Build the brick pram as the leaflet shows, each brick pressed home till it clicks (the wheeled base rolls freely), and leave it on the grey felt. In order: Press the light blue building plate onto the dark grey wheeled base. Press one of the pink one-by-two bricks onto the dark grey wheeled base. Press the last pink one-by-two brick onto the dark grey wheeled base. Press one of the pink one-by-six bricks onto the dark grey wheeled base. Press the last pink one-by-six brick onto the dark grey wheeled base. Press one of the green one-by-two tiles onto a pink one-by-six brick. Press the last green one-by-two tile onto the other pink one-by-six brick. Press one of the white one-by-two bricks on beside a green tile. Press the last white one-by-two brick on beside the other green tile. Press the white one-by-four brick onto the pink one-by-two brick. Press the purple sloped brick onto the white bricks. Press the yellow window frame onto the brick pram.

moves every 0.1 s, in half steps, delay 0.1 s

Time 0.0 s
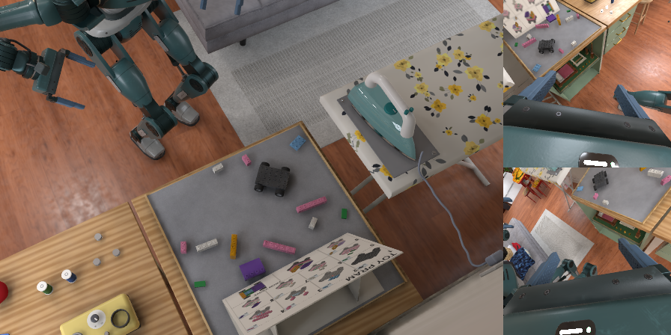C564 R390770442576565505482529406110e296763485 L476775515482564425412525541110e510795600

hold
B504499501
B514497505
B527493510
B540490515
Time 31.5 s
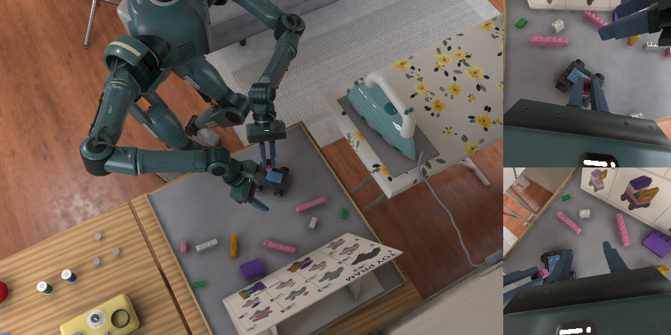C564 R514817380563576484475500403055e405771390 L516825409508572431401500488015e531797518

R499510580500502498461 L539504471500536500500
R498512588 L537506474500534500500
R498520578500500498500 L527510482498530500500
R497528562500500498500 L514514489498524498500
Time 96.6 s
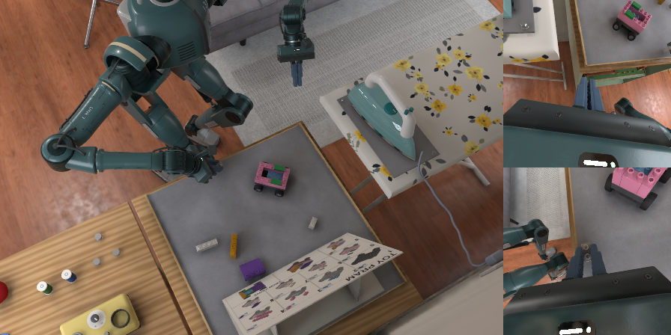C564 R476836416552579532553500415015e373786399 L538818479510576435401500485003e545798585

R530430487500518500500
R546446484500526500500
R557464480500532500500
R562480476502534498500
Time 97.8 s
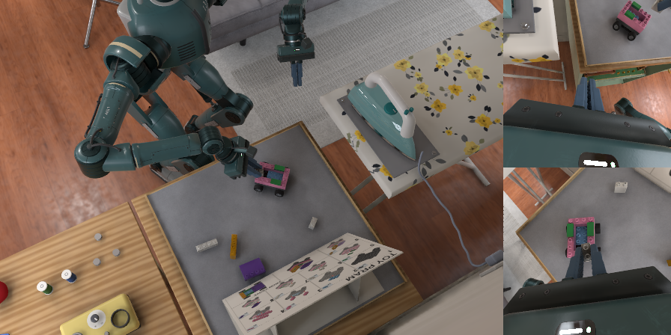C564 R509821402561579493489500401015e401774390 L538818479510576436401500485003e545798585

R526514488500524500500
R511510496500514498500
hold
hold
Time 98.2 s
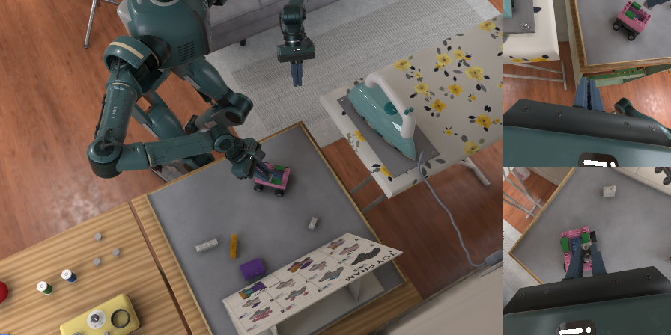C564 R514823400560578484474500403015e409773389 L538818479510576435401500485003e545798585

hold
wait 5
R498508500500502502500
R497516503e504492501
R498514502498500502500e506494501
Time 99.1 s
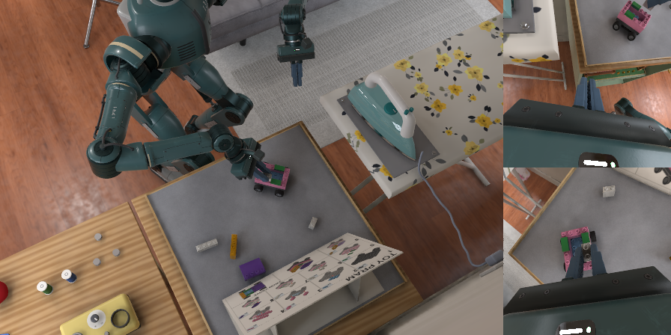C564 R514824400560579484474500403015e409773389 L538818479510576435401500485003e545798585

hold
hold
hold
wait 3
R500500502502500500500
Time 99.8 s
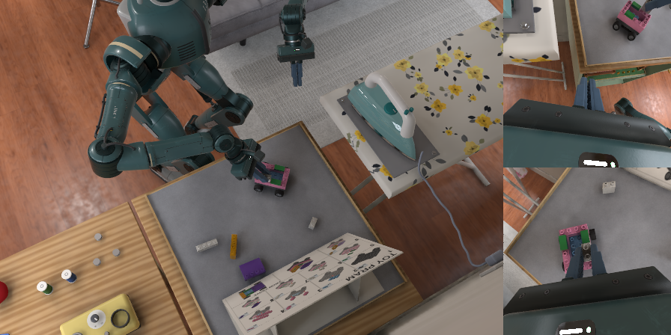C564 R513826400559579484474499403015e409772389 L538818479510576435401500485003e545798585

hold
R500502500
R500504500
R500506500
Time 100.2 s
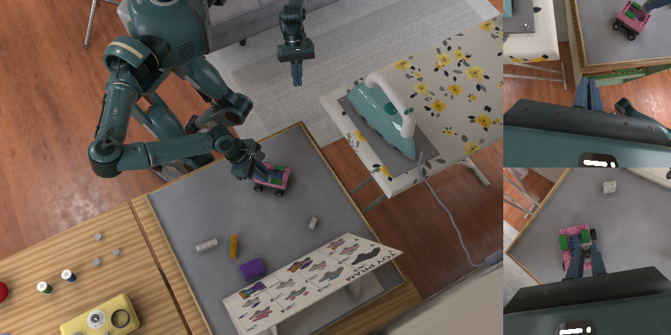C564 R514826401559579484474500403015e409772389 L538818479510576435401500485003e545798585

R502506500
R502508500
R500512500
R498518500
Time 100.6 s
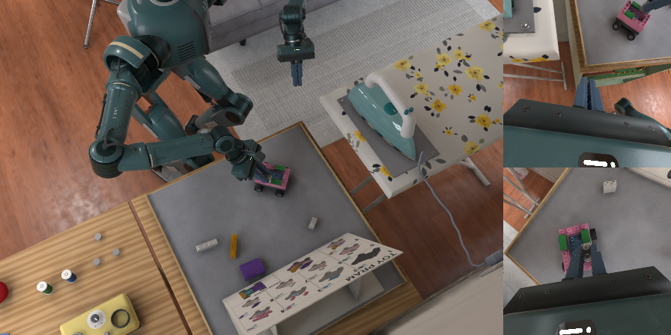C564 R514827401559579484474500403015e410773389 L538818479510576435401500485003e545798585

R498526500
hold
hold
hold
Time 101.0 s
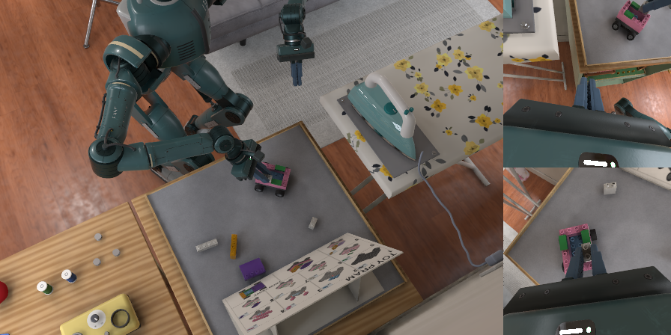C564 R514827401561578483474500403015e410773389 L537818479510576435401500485003e545798585

R496514501
R496502501
R498496498
R500492498
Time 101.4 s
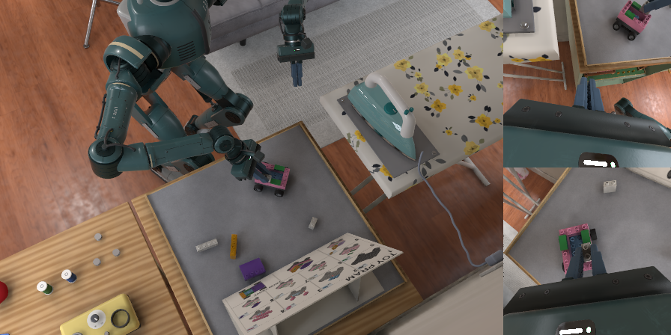C564 R514827401559579484474500403015e409773389 L538818479510576436401500485003e545798585

R502492500
hold
R500498500
hold
hold
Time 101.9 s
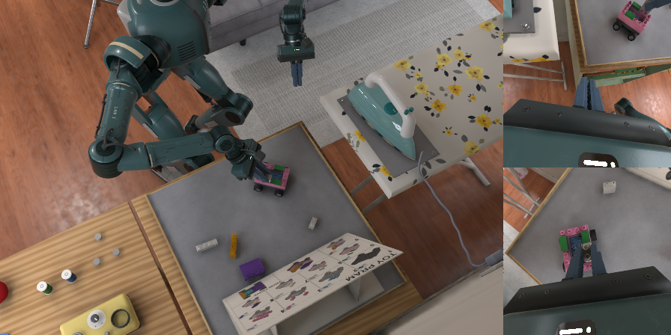C564 R514825400559579484474500403015e410773389 L538818479510576435401500485003e545798585

hold
R498500500500500498500
R496500501499500494500
hold
R498502500
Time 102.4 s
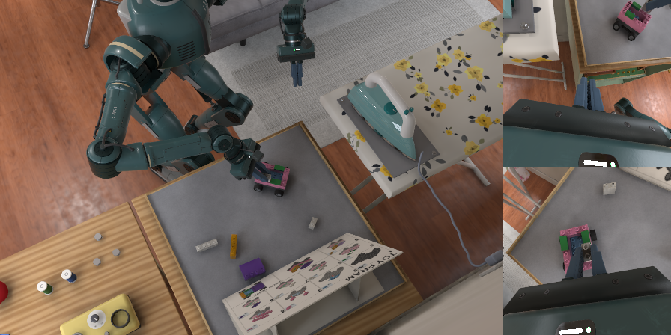C564 R513825401561578484474500403015e408773389 L538818479510576435401500485003e545798585

R502504500
R502508500
R502510500
R500512500
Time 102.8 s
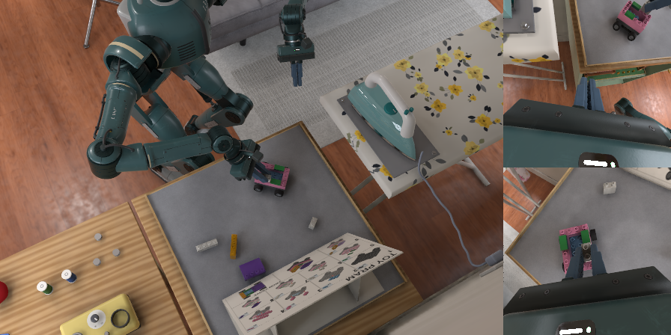C564 R513827401561578484474500403015e408774389 L538818479510576435401500485003e545798585

R500514500500500502500
R498518500
R498516500
R498514500
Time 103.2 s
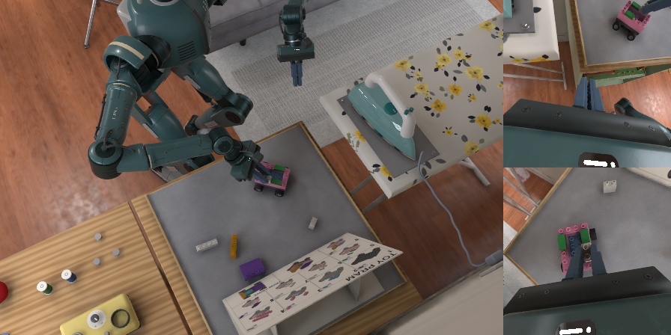C564 R514828401561577484474500403015e409774389 L538818479510576435401500485003e545798585

hold
hold
R498508500
R498502500500502502510
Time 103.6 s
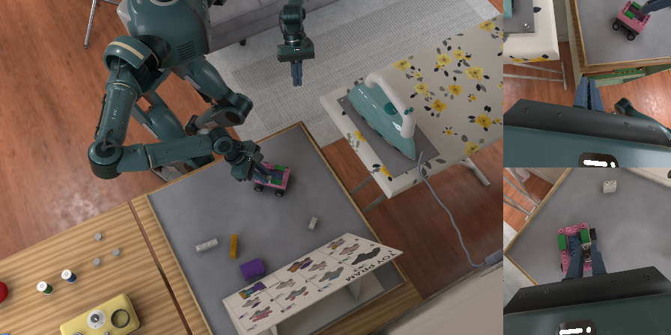C564 R514828401561577484474500403015e409774389 L538818479510576435401500485003e545798585

R498500500
hold
hold
hold
hold
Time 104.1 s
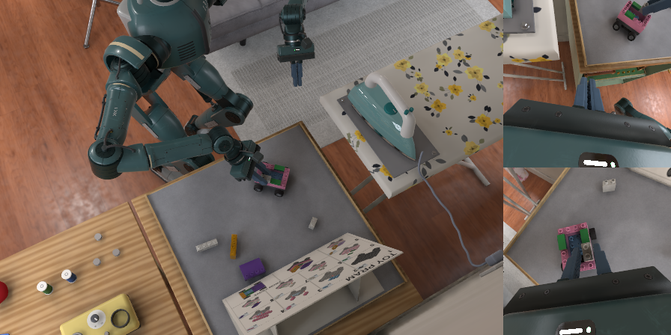C564 R513828401560578483473500404025e409774389 L538818479510576435401500485003e545798585

R502466498
R507440494500500500529e497476503
R531454473500504498500e523476503
R559488449500508498500e549484502
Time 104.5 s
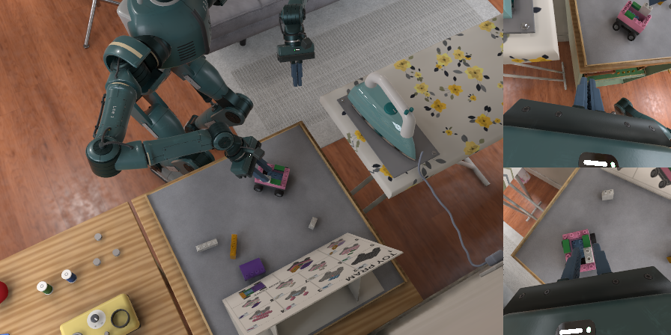C564 R515820399561578483473500404029e409772390 L538818479510576435401500485003e545798585

R576512433499510496500
R577520430497510495500
R579524430497510495500
R581526429499510494500
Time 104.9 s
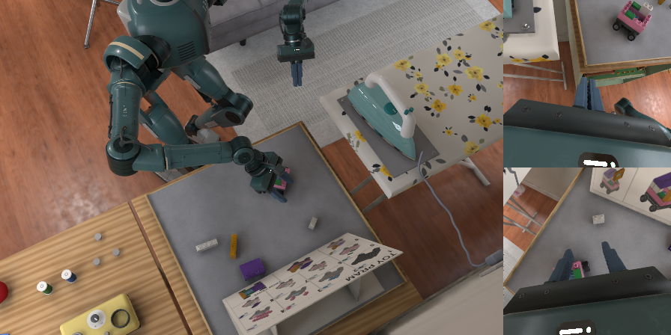C564 R530822385561576478466500406054e421770390 L538818479510576436401500485003e545798585

R579526430499510494500e577516514
R574528435497510495500e576518519
R555532451497508497500e561518518
R534534468
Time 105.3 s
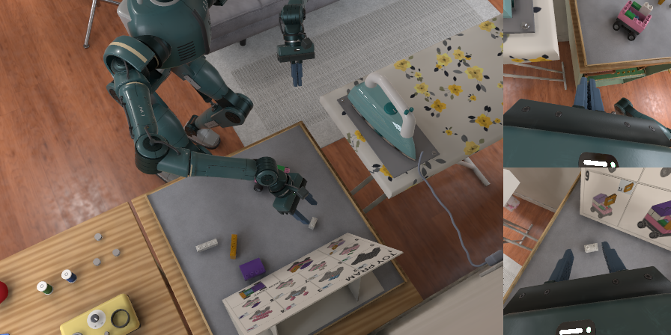C564 R547828371562574473460500408054e437774393 L538818479510576436401500485003e545798585

R515522484498502498500
hold
hold
hold
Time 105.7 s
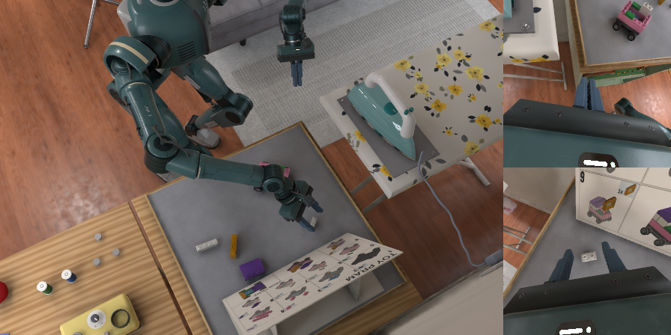C564 R550831369562573472458500409054e443777395 L538818479510576435401500485003e545798585

hold
hold
R500516502
R501534504
R500540502502500500500
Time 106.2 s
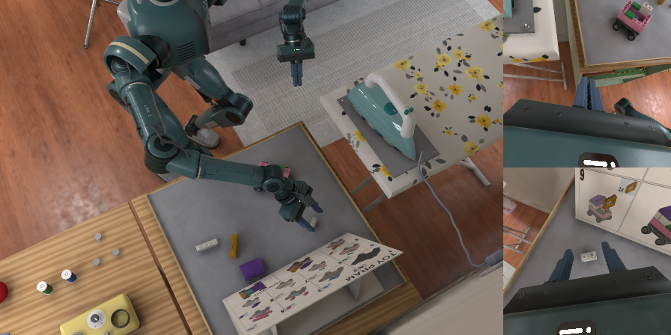C564 R550834369562573472458500409054e443777395 L538818479510576435401500485003e545798585

R500534500
R500518500
hold
R500500500
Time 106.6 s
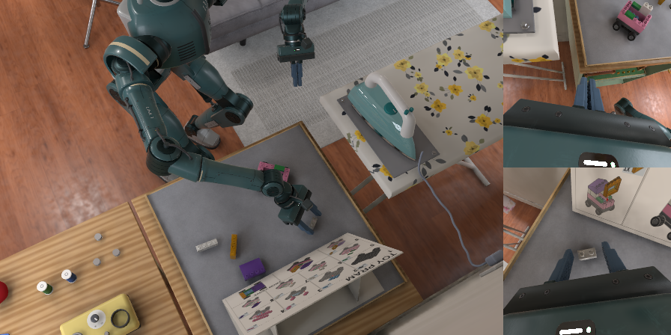C564 R550839369562573472458501409054e444780395 L538818479510576435401500485003e545798585

R500500500500500500460
R500500500500500500460
R500500502500500500460
R500500500500500500460
R500500500500500500465
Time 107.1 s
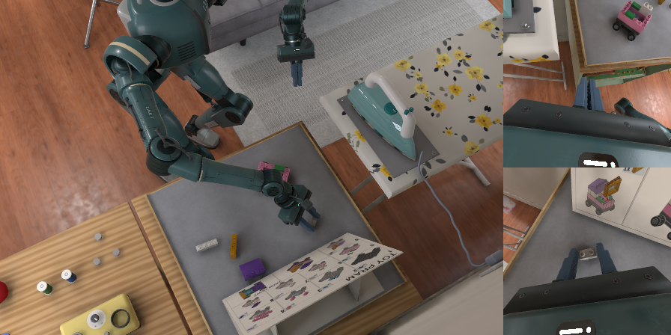C564 R550839369562573472458501409032e444780395 L538818479510576435401500485003e545798585

hold
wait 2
R500468500
R500436502500502500500
R495420515500512500500
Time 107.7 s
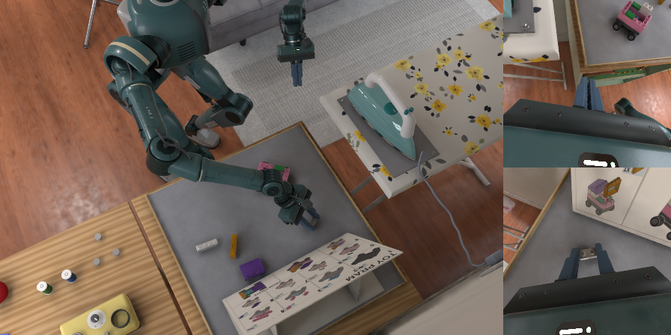C564 R550837369562573472458501409031e443779395 L538818479510576436401500485003e545798585

R490428531500522500500
R487448544498528502500
R485468552498534502500
R483484555500538500500e522468516
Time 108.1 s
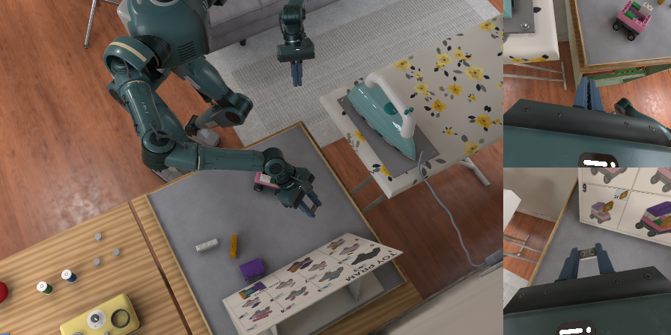C564 R548822375558573464446500416031e442771395 L538818479510576435401500485003e545798585

R483492555500538500500
R481498553500538500500
R479500554500538500500
R476500550500538502500
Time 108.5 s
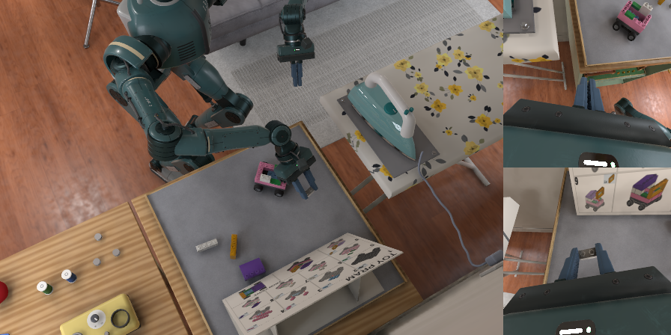C564 R544820387545573449425500434031e447765399 L538818479510576435401500485003e545798585

R471500547500538502500
R468500544500538500500
R465500538500536500500
R462500535500536502500
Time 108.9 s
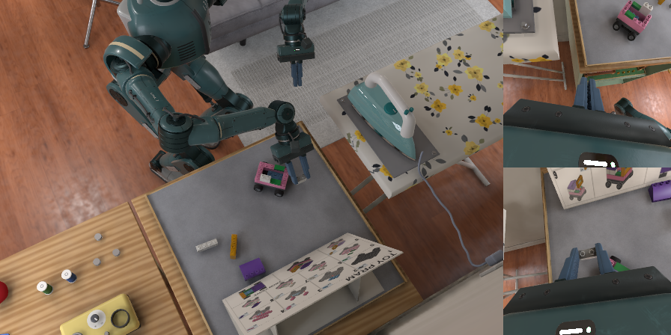C564 R538820397529573438410500457031e454763403 L538818479510576436401500485003e545798585

R462500533500536502500e525490521
R463500528500534500500
R463500520500532500500
R461502519500532500500
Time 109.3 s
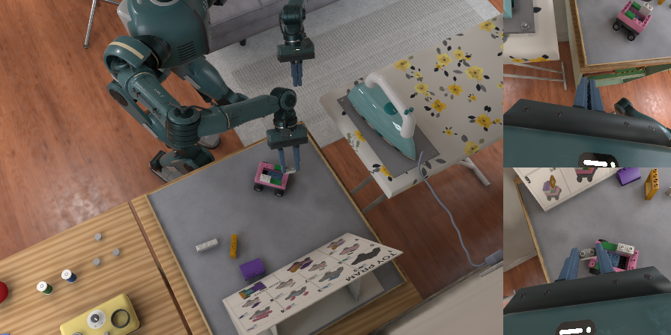C564 R530820404512573433402500482031e459762407 L538818479510576435401500485003e545798585

R458502521500534502500
R456502524500534502500e511490514
R458504521500536500500e512480518
R466508515500532500500e512480520
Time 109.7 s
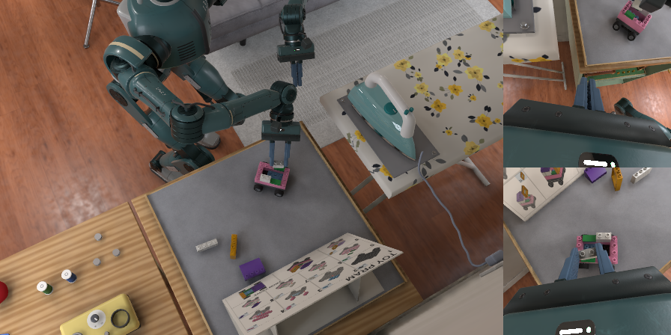C564 R521820409495573432400500507031e461761409 L538818479510576436401500485003e545798585

R478514511500526502500e514486519
R489510504500516500500e509492512
hold
hold
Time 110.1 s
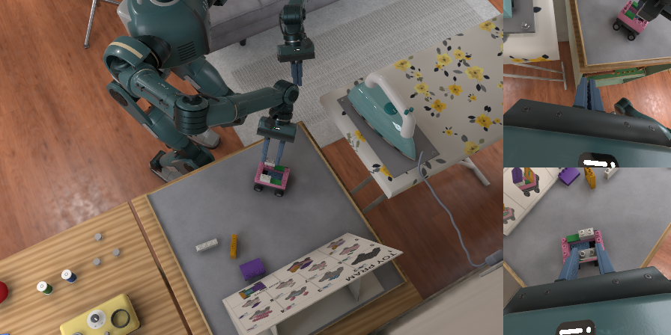C564 R516822411482573434403500526031e463758413 L538818479510576435401500485003e545798585

hold
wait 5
R498510500
R496518499
R496516499
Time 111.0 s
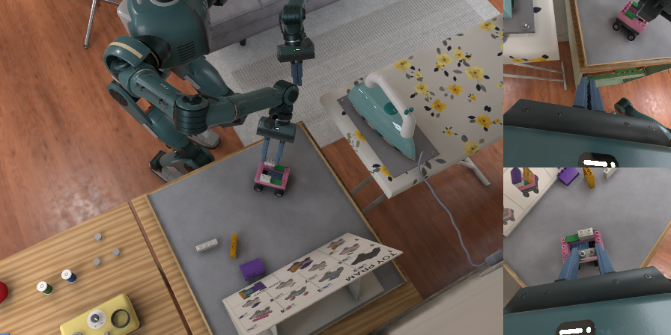C564 R515823411482573434403500526031e463758413 L538818479510576435401500485003e545798585

hold
hold
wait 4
R502500500502500498500
hold
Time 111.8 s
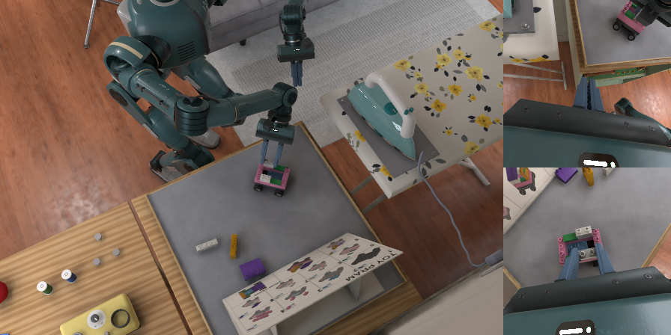C564 R515825411482573434403500526031e463759412 L538818479510576435401500485003e545798585

R500502500
R500504500
R502506500500502500500
R504506499
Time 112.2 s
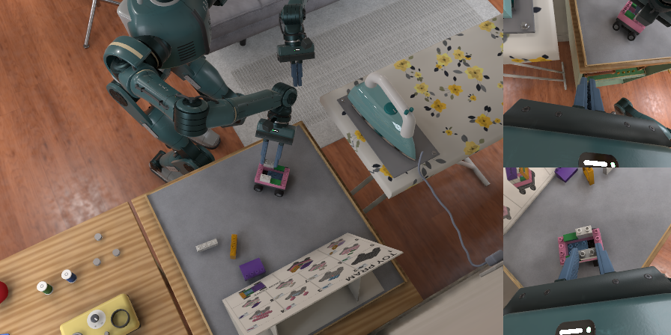C564 R515825411483574435403501526031e463759412 L538818479510576435401500485003e545798585

R502508500
R500512500
R498518500
R498520500
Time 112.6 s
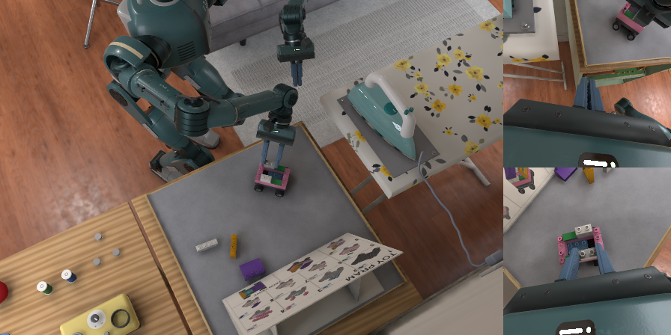C564 R515826411483574435404501527031e464760412 L538818479510576435401500485003e545798585

R498520500
hold
hold
R498510500
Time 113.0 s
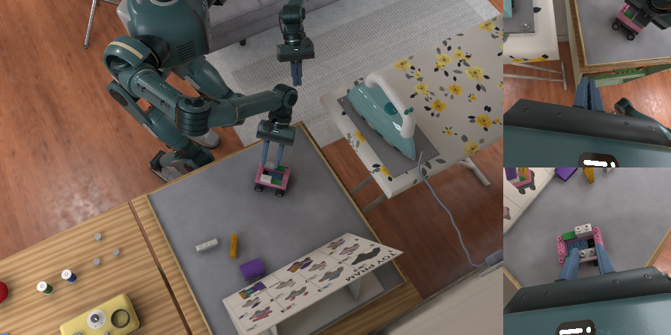C564 R516827411483573434404502527031e464761413 L537818479510576435401500485003e545798585

R498504500504500501510
R498502500
R498500500
hold
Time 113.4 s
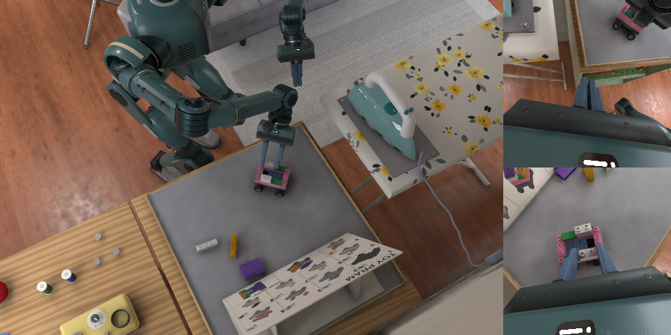C564 R515827411483574435404501527040e464761412 L538818479510576436401500485003e545798585

hold
hold
R500468498500498500500
R499438494500496500497
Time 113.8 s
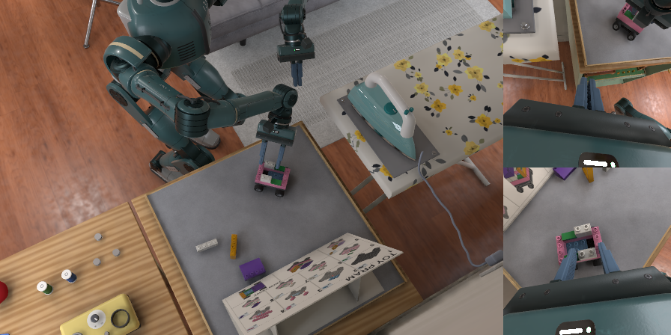C564 R515827411483574435404501527041e464760412 L538818479510576435401500485003e545798585

R490440482500484500500
R481464467500472500500
R475486460500464502500
R473500461500462502500
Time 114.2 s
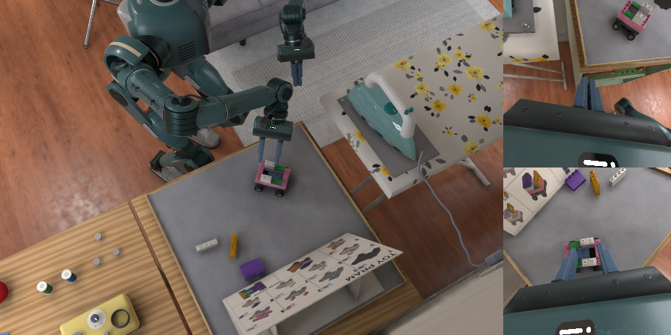C564 R513816407490574434401501516038e456754408 L538818479510576435401500485003e545798585

R473506461500462500500
R475508458500462500500
R475506460500462502500e423504467
R473506461500464502500e418508471
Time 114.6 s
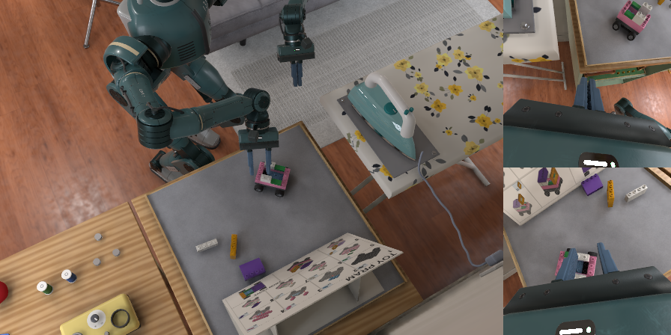C564 R507817398509574433401500487038e440754400 L538818479510576435401500485003e545798585

R474506463502464500500e412516472
R474508463502462500500e408538471
R474508463500462500500e404550473
R473508461500462500500
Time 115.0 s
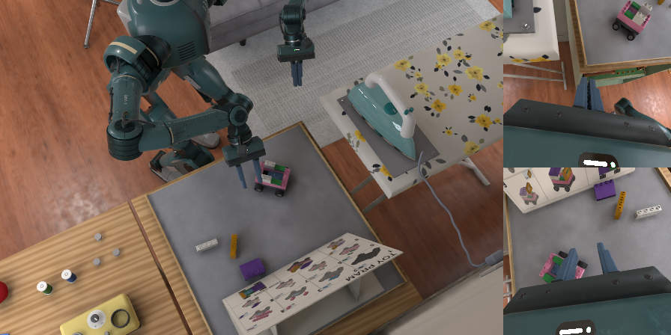C564 R502818390527575439408500460038e421758393 L538818479510576435401500485003e545798585

R474506463500462500500
R474506465500464500500e407554497
R472506465500464502500
R472508463500462502500
